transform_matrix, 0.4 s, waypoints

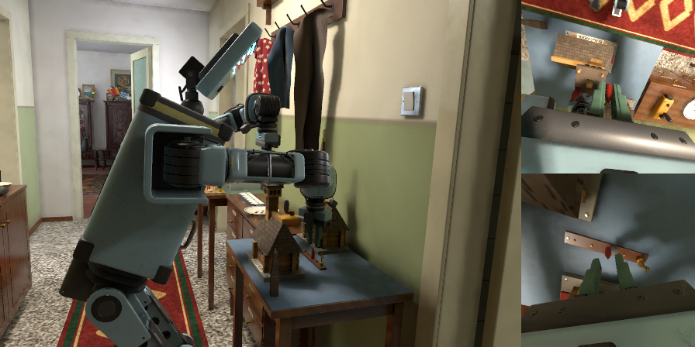R 528 34 68, 0 1 -100, 51 -86 0, 24. L 358 83 330, 0 1 -100, 0 100 1, 11. Base. Camera -41 -1168 517, 29 94 -16, 96 -29 3
right matrix: 0.862 0.507 0.001 0.528 0.507 -0.862 0.006 0.034 0.004 -0.005 -1.000 0.068; gripper: 0.024
left matrix: -1.000 0.000 0.001 0.358 0.000 1.000 0.007 0.083 -0.001 0.007 -1.000 0.330; gripper: 0.011
base: 0.000 0.000 0.000

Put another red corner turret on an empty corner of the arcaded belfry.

right matrix: 0.861 0.508 0.001 0.527 0.508 -0.861 0.005 0.034 0.004 -0.004 -1.000 0.068
left matrix: -1.000 -0.011 0.002 0.353 -0.011 1.000 0.002 0.071 -0.002 0.002 -1.000 0.313; gripper: 0.000
